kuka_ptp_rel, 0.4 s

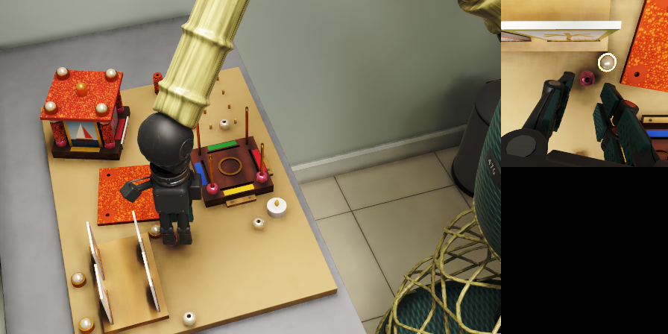R joints 129 10 32 100 -45 -45 56, 742 -33 72, 0 0 -100, -10 -99 0, 38. Torso joints 595. Camera 691 693 1077, -7 -64 -76, -99 11 0

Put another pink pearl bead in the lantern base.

PTP_REL {A1 -1.56, A2 -0.96, A3 -1.05, A4 -0.26, A5 -0.44, A6 2.02, A7 0.30}
